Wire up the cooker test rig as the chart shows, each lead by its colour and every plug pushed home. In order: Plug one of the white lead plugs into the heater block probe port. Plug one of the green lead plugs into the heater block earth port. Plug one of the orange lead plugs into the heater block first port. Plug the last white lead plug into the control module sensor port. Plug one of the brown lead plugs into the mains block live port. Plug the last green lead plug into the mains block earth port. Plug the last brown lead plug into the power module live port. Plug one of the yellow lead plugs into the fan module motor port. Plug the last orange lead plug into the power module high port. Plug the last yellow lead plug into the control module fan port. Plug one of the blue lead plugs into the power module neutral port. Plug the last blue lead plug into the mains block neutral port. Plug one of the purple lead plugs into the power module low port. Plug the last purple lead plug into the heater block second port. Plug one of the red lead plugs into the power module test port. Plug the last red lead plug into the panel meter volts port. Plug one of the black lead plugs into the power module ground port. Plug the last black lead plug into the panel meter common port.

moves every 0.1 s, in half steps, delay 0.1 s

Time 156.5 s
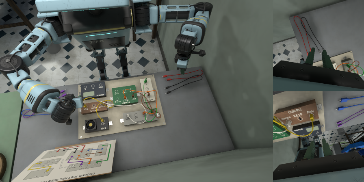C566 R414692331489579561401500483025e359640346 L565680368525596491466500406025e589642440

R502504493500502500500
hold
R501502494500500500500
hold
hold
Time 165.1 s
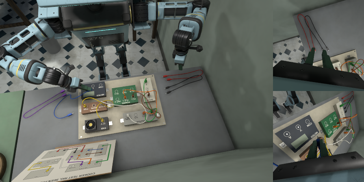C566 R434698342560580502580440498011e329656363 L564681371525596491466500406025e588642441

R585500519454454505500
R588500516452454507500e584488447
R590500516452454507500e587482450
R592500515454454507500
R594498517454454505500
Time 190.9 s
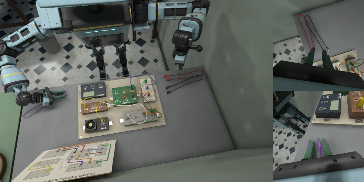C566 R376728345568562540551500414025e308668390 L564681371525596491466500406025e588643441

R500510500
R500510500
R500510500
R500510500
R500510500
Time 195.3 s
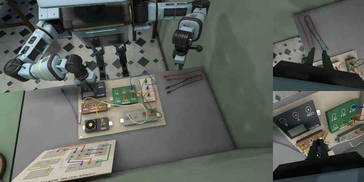C566 R442698338524592469597479513011e353661349 L564681371525596491466500406025e588643441

R602498488456468515500
R606504487458470512500
R601514490462474511500
R565542495475484506500
R526564498490492502500
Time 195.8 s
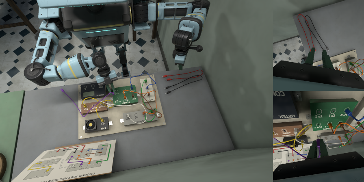C566 R467702335525579444592500540011e379660344 L565681371525597491466500406025e588643441

R504564499
R500546500
R500524500
R500508500
hold
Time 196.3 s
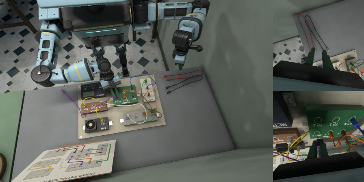C566 R468712335525579444591500541011e380665345 L565681371525597491466500406025e588643441

hold
R498502500
R500506500
R500510502
R500510502498500500500
R498510500
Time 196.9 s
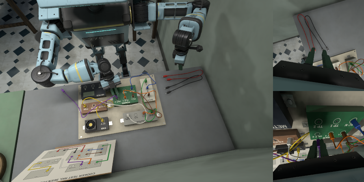C566 R468714335525579444591500541011e380666345 L564681371525597491466500406025e588643441

R500510500
R500510500
R500510500
R500510500
R498510500
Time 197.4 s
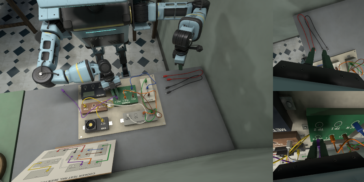C566 R468716335525578443591500541011e380668345 L565681371525597491466500406025e588643441

R498510500
R498512500
R498516500
R498516500
R498516500
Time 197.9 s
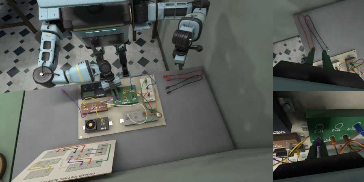C566 R468718335526578443591500541011e379669345 L564681371525596491466500406025e588643441

R498520500
R498522500
R498524500
R498522500
R498526500
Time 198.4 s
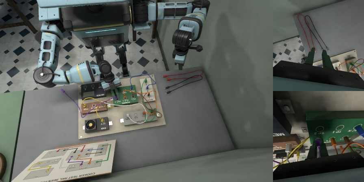C566 R468719335526577442591500541011e380670345 L564681371525596491466500406025e588643441

R500502498500500500500
R500502498502500501500
hold
R500502500502500501500
hold
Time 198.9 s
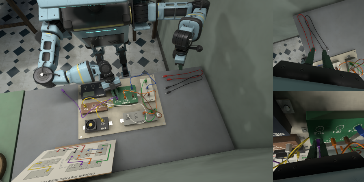C566 R468719335526578443591500541011e380669345 L564681371525596491466500406025e588643441

hold
R500502500500500502514
R498502500502500501500
hold
hold
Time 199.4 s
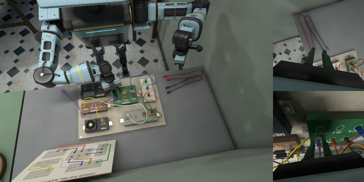C566 R468719335525579444591500541025e380669345 L565681371525596491466500406025e588643441

hold
R498490507
R492476516
R486452534
R479430550
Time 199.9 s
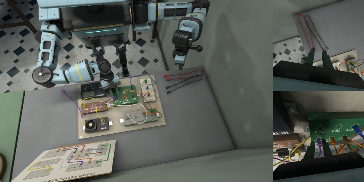C566 R466714339525579444591500541025e379667345 L564681371525597491466500406025e588643441

R475418557505500503500
R473416558510498508521
R453434544518496514500
R426460524527492520500
R401482507535492525500
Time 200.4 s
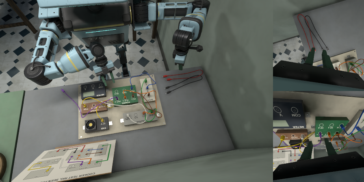C566 R454696352519587455590503544046e373656344 L565681371525597491466500406025e588643441

R389494502538492528500
R385502503540490530500
R384504505542490531500e409482526
R384504505542490531500e423472529
R386502505545490533500e431464529
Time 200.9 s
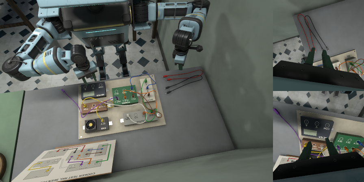C566 R424695352497599489584509554046e350651350 L564681371525597491466500406025e588643441

R386500505545490533500e441452530
R384498503545490533500e448450531
R384502503544490531500e459452528
R385510503544490531500e469458526 Le500502498
R392522503542490531500e483468516 Le500500498
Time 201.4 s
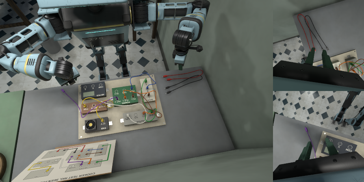C566 R394696353468591527575507565046e337639358 L564681371525597491466500406025e588643441

R398540504540490531500e493494506
R412562502540490530500e503526495
R431578502537490526500e518548481
R451584501530492524500e525550477
R467582502523494519500
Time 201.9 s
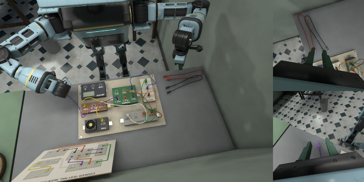C566 R373712354445566551568501573046e339646356 L564681371525596491466500406025e588643441

R482570500513496511500
R492554502
R498532500
R500514500
hold
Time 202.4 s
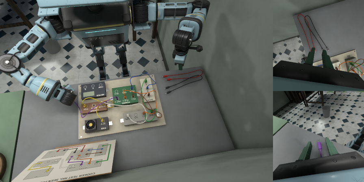C566 R371724354441560554567500574046e342653353 L564681371525596491466500406025e588643441

hold
R500498500500500500479
R500502498
R500508498
R500510498
R500510498500502500500
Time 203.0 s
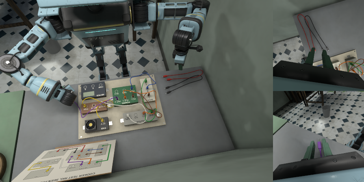C566 R371725354441560554567500574025e343654353 L564681371525596491466500406025e588643441

R500512498
R500512500
R500512500
R500512500
R500512500
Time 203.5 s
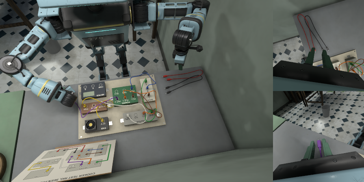C566 R371728354442560554568500573025e343656353 L564681371525596491466500406025e588643441

R500510500
R500508500
R500500500
hold
hold
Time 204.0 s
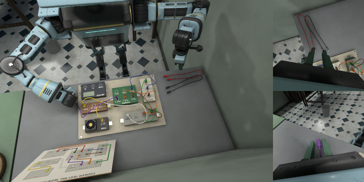C566 R371730354441560554568500574025e344656353 L565681371525596491466500406025e588643441

hold
hold
hold
R500500500500500500475
hold
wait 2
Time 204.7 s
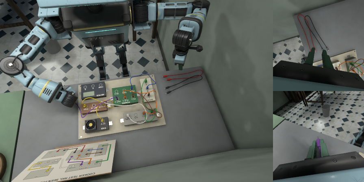C566 R371730354442561554568500573011e343656353 L564681371525596491466500406025e588643441

hold
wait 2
R500488500
R500470500
R500454500
R500444500
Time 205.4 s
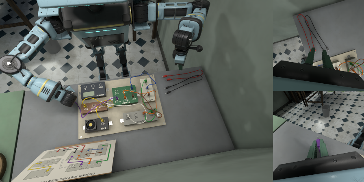C566 R371724354442561554568500574011e342653353 L564681371525596491466500406025e588643441

R500456500
hold
hold
hold
R513474495495502495500
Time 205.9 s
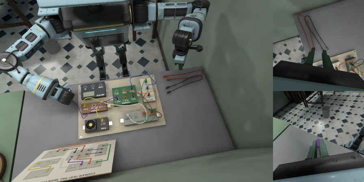C566 R371719354441560554568500574011e341651354 L565681371525597491466500406025e588643441

R528446489487504491500e502450501
R540426486483504488500e505430503
R550420484478506485500e504436507
R564426476475506483500e511448504
R575438472475506481500e522458497
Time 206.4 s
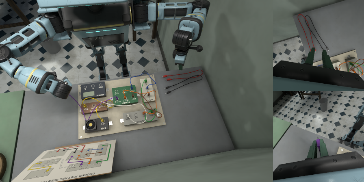C566 R382700349452576544571504570011e341636355 L564681371525596491466500406025e588643441

R588458471475506481500e533470490
R597472467473508480500e540476486
R603490465472508478500e545486483
R604498463470508476500e550484484
R604504463470508478500
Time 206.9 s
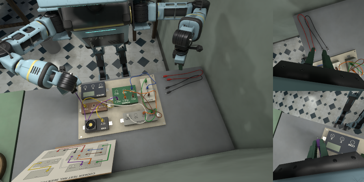C566 R408694341470592525577507564011e353630352 L564681371525596491466500406025e588643441

R606504460468508477500
R606504460468506477500
R606502460468506477500
R606502460468508477500
R606502460468508477500
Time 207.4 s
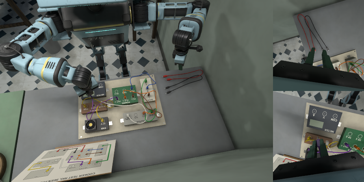C566 R437694331491600499582508556011e367629348 L564681371525596491466500406025e588643441

R604502461468508477500
R606500460468506477500
R606500460470506476500
R604500461470506478500
R604498461470508478500
